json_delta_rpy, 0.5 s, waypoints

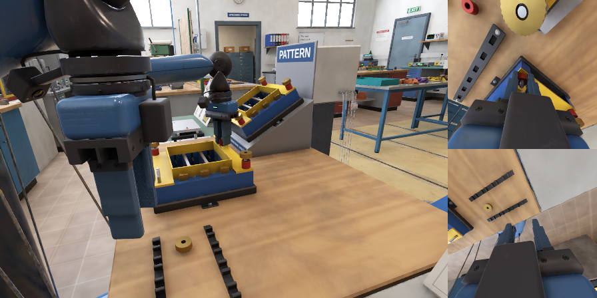R 334 -300 170, 0 0 -100, -9 -100 0, 42. L 471 194 84, 1 0 -100, 66 -75 1, 21. Base. Camera 410 -526 313, 8 94 -34, 99 -10 -4

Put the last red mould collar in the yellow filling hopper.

{"right": {"position": {"x": 0.4, "y": 0.6, "z": 0.2}, "rotation": {"roll": 0.1, "pitch": -0.4, "yaw": 0.4}}, "left": {"position": {"x": 0.2, "y": 0.0, "z": 1.4}, "rotation": {"roll": 0.0, "pitch": 0.1, "yaw": 0.0}, "grip": 0.37}, "base": {"forward": 0.2, "left": 0.0, "turn_left": 0.0}}
